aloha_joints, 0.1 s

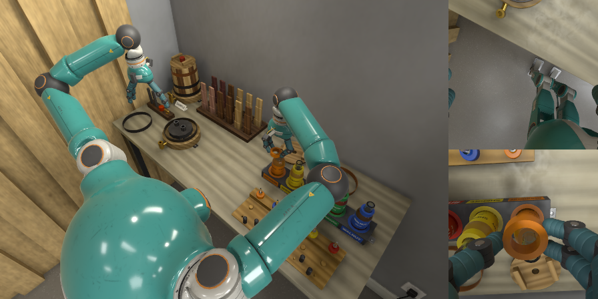R joints 105 34 -70 72 96 -96 -30, 533 -30 1024, -1 1 -100, 0 100 1, 33, tips 0 -25 145, 12 25 146, -12 25 146. L joints 123 111 -79 116 -60 110 -29, 306 398 1172, 0 0 -100, 42 -91 0, 126, tips 0 75 145, 12 -74 147, -12 -74 147. Torso joints 467. Base. Camera -46 -370 1726, 47 51 -72, 70 -72 -5
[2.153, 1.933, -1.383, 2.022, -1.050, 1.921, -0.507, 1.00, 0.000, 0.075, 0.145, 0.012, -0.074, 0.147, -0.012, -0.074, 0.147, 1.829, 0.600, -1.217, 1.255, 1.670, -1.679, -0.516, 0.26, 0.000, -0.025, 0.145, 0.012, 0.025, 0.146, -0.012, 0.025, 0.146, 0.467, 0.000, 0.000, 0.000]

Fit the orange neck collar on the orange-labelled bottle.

[2.154, 1.934, -1.382, 2.022, -1.049, 1.922, -0.506, 1.00, 0.000, 0.075, 0.145, 0.012, -0.074, 0.147, -0.012, -0.074, 0.147, 1.847, 0.516, -1.228, 1.041, 1.638, -1.675, -0.647, 0.14, 0.000, -0.009, 0.139, 0.012, 0.013, 0.143, -0.012, 0.012, 0.142, 0.467, 0.000, 0.000, 0.000]
